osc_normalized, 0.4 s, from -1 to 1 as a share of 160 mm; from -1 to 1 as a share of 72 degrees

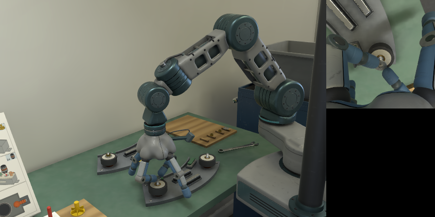R 291 361 52, 0 0 -100, -33 94 0, 15, tips 0 -16 128, 103 0 154, 0 17 128, -102 0 153. Camera -448 787 582, 80 -49 -34, -53 -85 -4

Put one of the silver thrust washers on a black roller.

[-0.001, 0.001, -0.058, 0.000, 0.000, 0.000, 1.00, 0.000, 0.000, 0.000, 0.000, 0.000, 0.000, 0.000, 0.000, 0.000, 0.000, 0.000, 0.000]
